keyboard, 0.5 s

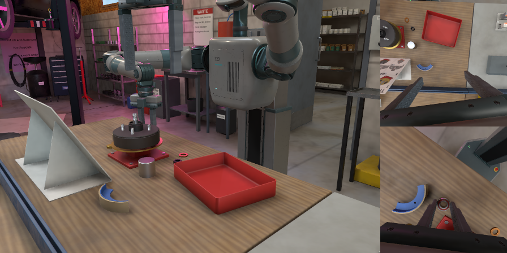R -190 395 1272, 0 100 0, 91 0 -42, 41. L -84 58 668, 0 100 0, 77 0 -63, 128. Camera 437, -1 28 96, 100 2 0

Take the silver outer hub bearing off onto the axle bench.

R> f11 w1 x10
